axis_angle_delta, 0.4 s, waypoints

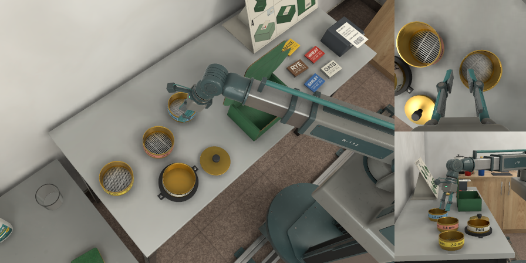R 626 341 74, 24 23 -94, 69 -72 0, 31. Camera 230 784 1135, 26 -36 -89, -67 -74 10

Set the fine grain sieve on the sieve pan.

position: 0.2 0.0 -3.9; rotation: -0.49 0.53 0.69 0.1; gripper: 2.7
